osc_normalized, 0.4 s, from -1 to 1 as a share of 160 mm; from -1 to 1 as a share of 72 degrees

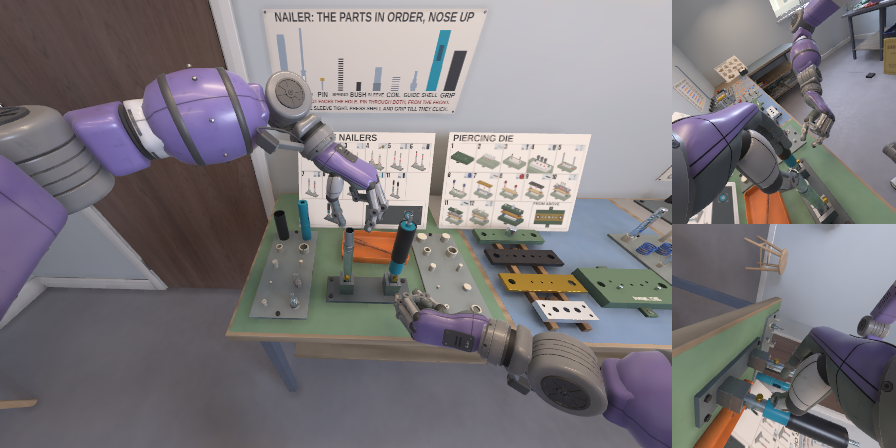R 434 -89 885, 86 37 -34, -40 92 0, 12, tips 15 28 124, 15 66 125, 6 43 74, -10 40 66. L 488 33 1023, -14 -10 -98, 8 99 -11, 34, tips 15 -22 124, 24 -72 126, 6 -71 125, -10 -41 66. Base. Head 10 42. Camera 177 14 1295, 73 13 -67, 17 -99 0

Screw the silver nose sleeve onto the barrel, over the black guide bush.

[0.000, 0.000, 0.000, 0.000, 0.000, 0.000, 0.75, 0.000, 0.000, 0.000, 0.000, 0.000, 0.000, 0.000, 0.000, 0.000, 0.000, 0.000, 0.000, -0.011, -0.022, 0.026, -0.098, 0.148, 0.126, 0.28, 0.000, 0.000, 0.000, 0.000, 0.000, 0.000, 0.000, 0.000, 0.000, 0.000, 0.000, 0.000, 0.000, 0.000, 0.000, 0.000, 0.000]
